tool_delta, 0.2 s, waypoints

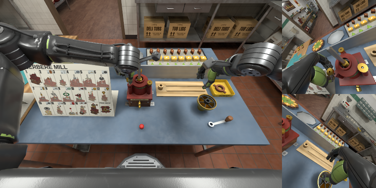R 272 374 335, 0 100 0, 1 0 100, 42, tips 15 18 124, 24 76 125, 6 75 125, -10 40 66, -22 39 60. L -59 406 378, 0 100 0, 33 0 -94, 19, tips 15 -30 124, 24 -63 126, 6 -65 125, -10 -42 56, -22 -42 51. Base. Head 0 54. Camera 618, 0 81 58, 100 0 0

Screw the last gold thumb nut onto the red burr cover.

R500500500500500500499t500500500i500500500m500500500l500500500 L500500508500500500485t502485495i498508498m500506498r500500500l500500500 B500500500
